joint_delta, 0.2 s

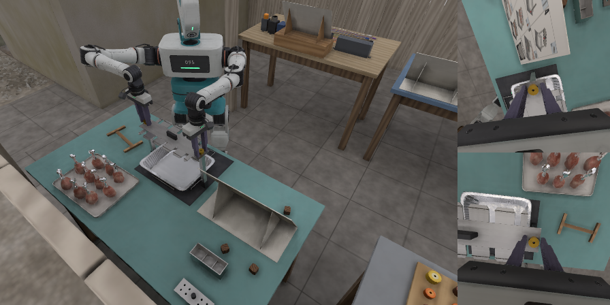R joints 115 46 -103 109 -72 89 97, 421 -198 250, 0 0 -100, -58 -81 0, 36. L joints 100 3 -92 33 -84 97 -98, 621 100 249, 0 0 -100, 77 -63 0, 36. Torso joints 388. Base. Camera 1478 269 1091, -71 -4 -70, -5 100 -1

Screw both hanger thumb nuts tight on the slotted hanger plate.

R474504532500487519226500 L501497496495504500788500 B500500500
